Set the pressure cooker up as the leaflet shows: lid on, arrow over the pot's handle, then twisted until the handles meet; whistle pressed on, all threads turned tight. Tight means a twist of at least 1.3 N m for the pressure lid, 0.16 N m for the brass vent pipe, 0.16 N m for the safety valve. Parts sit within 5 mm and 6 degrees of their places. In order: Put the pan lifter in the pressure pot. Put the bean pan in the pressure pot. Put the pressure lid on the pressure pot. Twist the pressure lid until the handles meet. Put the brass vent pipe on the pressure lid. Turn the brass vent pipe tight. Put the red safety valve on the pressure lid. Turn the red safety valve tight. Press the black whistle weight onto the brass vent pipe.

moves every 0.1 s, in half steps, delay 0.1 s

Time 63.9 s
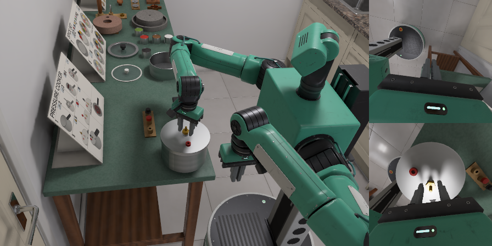C542 R511717475500600500410500543037e505680566 L545684394500600500402500482004e593642316

hold
R502498500500500500482
hold
hold
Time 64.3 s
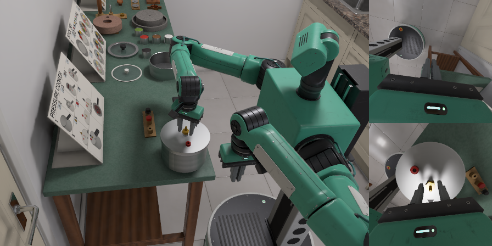C542 R511717475500600500409500541024e505680566 L545684394500600500402500482004e593642316

hold
hold
R501500502500500500495
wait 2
R501500502500546500500
R501500502500592500500e502488500
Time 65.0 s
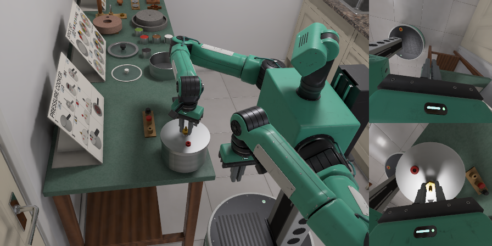C542 R511717475500600500415500552023e505680566 L545684394500600500402500482004e593642316

R501500502500610500500
R501500502500610500500
R501500502502610500500
R502500500502610500500e501482502
